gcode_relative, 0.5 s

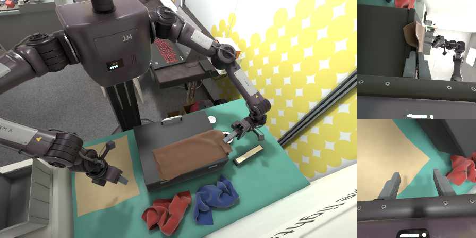R 460 -217 133, 14 24 -96, 77 58 25, 61. L 560 269 138, 2 -99 -16, 1 -16 99, 3. Base. Camera 741 -161 848, -46 36 -82, 55 83 6

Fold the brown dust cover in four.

T2 G91 G1 X-0.4 Y-2.8 Z4.5 A3.5 B-0.9 C-0.1 S0.0
